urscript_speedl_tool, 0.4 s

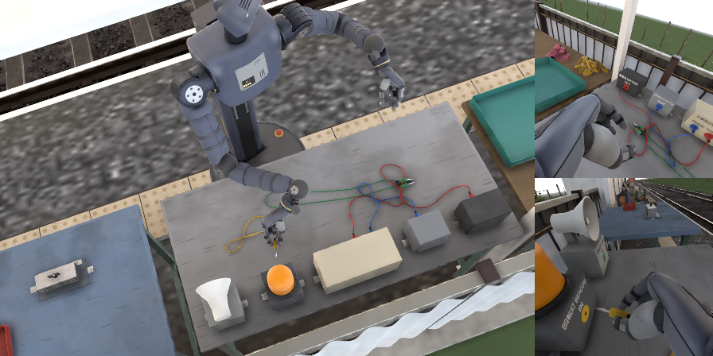R -130 1832 557, 5 74 -67, -100 -1 -8, 2, tips 17 34 125, 16 59 126, 7 44 64, -10 43 57, -21 41 52. L 297 1670 1015, -24 67 -71, -95 0 32, 13, tips 15 -27 124, 15 -67 125, 7 -44 74, -10 -40 66, -21 -39 60. Base. Camera 1930, -8 91 40, 100 9 0

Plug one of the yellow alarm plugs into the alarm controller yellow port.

speedl(in_tool([0.001, 0.008, -0.002, 0.00, 0.00, 0.00]), a=5) # right
rq_move(253) # right
set_thumb([0.000, 0.000, 0.000]) # right
set_index([0.000, 0.000, 0.000]) # right
set_middle([0.000, 0.000, 0.000]) # right
set_ring([0.000, 0.000, 0.000]) # right
set_little([0.000, 0.000, 0.000]) # right
speedl(in_tool([0.006, 0.009, -0.002, 0.01, 0.00, 0.01]), a=5) # left
rq_move(221) # left
set_thumb([0.000, 0.000, 0.000]) # left
set_index([0.000, 0.000, 0.000]) # left
set_middle([0.000, 0.000, 0.000]) # left
set_ring([0.000, 0.000, 0.000]) # left
set_little([0.000, 0.000, 0.000]) # left
set_base([-0.036, -0.003, 0.436])
